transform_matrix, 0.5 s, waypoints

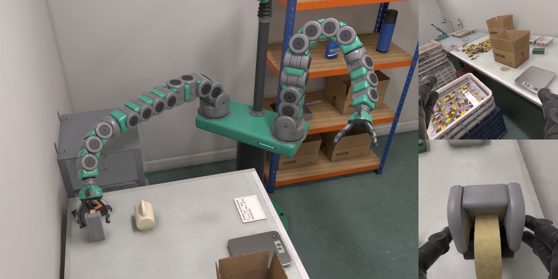R 972 -257 89, 52 48 -71, 68 -73 0, 86, tips 0 -52 146, 12 51 147, -12 51 147. L 327 570 368, 94 12 -31, 3 -96 -27, 126, tips 0 75 145, 12 -74 147, -12 -74 147. Camera 1740 716 1360, -70 -40 -60, -49 87 -1
right matrix: 0.516 0.683 0.518 0.972 0.483 -0.731 0.483 -0.257 0.708 0.001 -0.706 0.089; gripper: 0.086; thumb: 0.000 -0.052 0.146; index: 0.012 0.051 0.147; middle: -0.012 0.051 0.147
left matrix: 0.335 0.033 0.942 0.327 -0.240 -0.963 0.120 0.570 0.911 -0.266 -0.315 0.368; gripper: 0.126; thumb: 0.000 0.075 0.145; index: 0.012 -0.074 0.147; middle: -0.012 -0.074 0.147

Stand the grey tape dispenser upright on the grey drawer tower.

right matrix: 0.516 0.682 0.518 0.972 0.482 -0.731 0.482 -0.257 0.708 0.001 -0.706 0.089; gripper: 0.060; thumb: 0.000 -0.038 0.146; index: 0.012 0.038 0.147; middle: -0.012 0.038 0.147
